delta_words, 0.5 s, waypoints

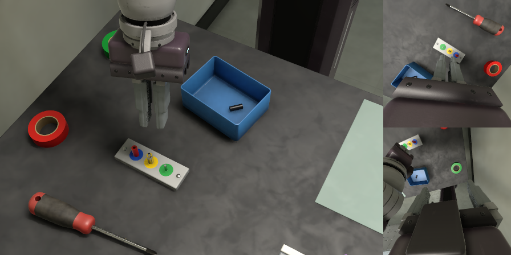R -148 353 539, 0 100 0, -79 0 61, 94. L -81 527 368, -5 94 -32, -99 0 17, 13. Camera 632, -4 84 55, 100 5 0

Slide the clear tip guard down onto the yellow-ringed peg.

R right 0 tipaway 0 L right 4 up 8 away 1 tipaway 2 tipright 1
